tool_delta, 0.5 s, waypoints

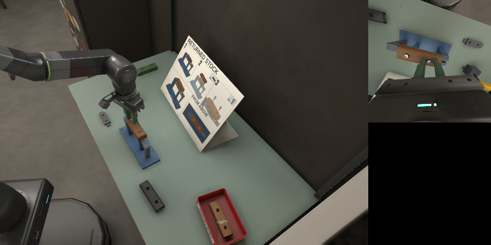R -180 712 589, 0 100 0, -80 0 60, 22. Base. Camera 865, 2 78 63, 100 -2 0

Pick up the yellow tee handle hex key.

R500499485500500500500 B500500500
